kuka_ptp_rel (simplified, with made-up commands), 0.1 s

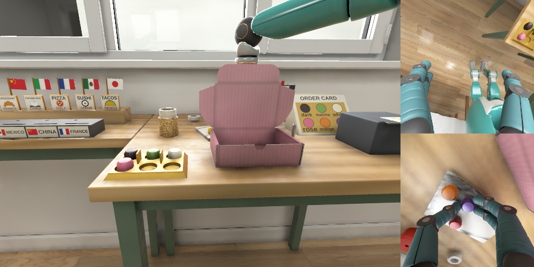R joints 104 71 -79 72 96 -81 -101, 615 -356 32, 0 0 -100, -58 82 0, 21, tips 0 -20 145, 12 18 147, -12 19 146. L joints 122 80 -62 116 -66 103 -22, 431 211 243, 0 0 -100, 0 -100 0, 126, tips 0 75 145, 12 -74 147, -12 -74 147. Torso joints 362. Base. Head -23 18. Camera 178 -37 168, 88 -37 -30, -39 -92 0

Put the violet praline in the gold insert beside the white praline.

R: PTP_REL {A1 0.83, A2 0.24, A3 0.36, A4 0.12, A5 0.16, A6 -1.14, A7 0.11}
R: GRIP(5.3)
